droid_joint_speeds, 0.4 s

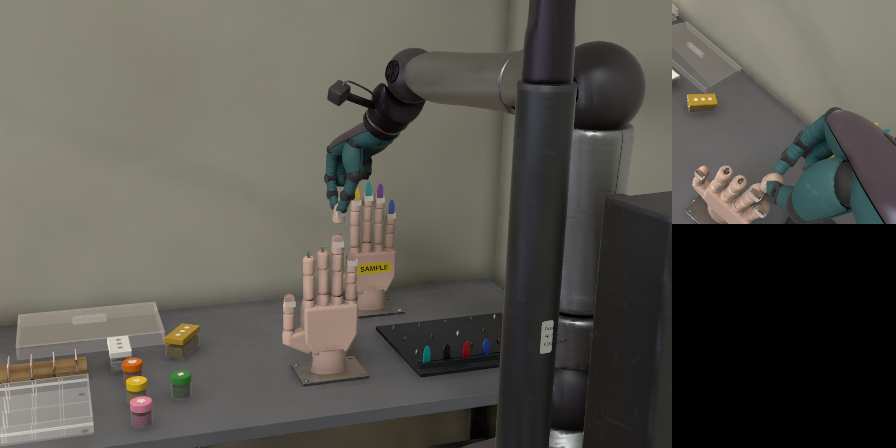R joints 16 -2 20 95 12 50 -4, 505 91 282, -2 16 -99, 99 11 0, 0, tips 16 37 124, 17 58 125, 7 45 63, -10 42 56, -22 42 51. Torso joints 538. Camera -708 657 616, 88 -40 -27, -42 -91 1

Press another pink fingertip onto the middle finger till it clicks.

[-0.07, 0.02, 0.13, 0.22, -0.48, -0.24, 0.77, 1.00, 0.000, 0.000, 0.000, 0.000, 0.000, 0.000, 0.000, 0.000, 0.000, 0.000, 0.000, 0.000, 0.000, 0.000, 0.000, 0.000]
